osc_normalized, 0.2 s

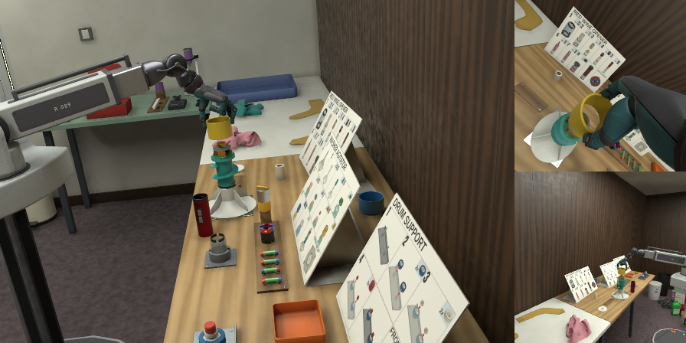R 521 463 1070, 1 1 -100, 87 50 1, 72, tips 15 3 123, 24 92 122, 6 89 123, -8 28 65, -17 31 56. Base. Camera 1253 -1065 1555, -35 86 -37, 94 33 -10

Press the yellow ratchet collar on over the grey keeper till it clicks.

[-0.003, 0.000, -0.033, 0.000, 0.001, -0.005, -0.24, 0.000, 0.000, 0.000, 0.000, 0.000, 0.000, 0.000, 0.000, 0.000, 0.000, 0.000, 0.000, 0.000, 0.000, 0.000, 0.000, 0.000, 0.000]
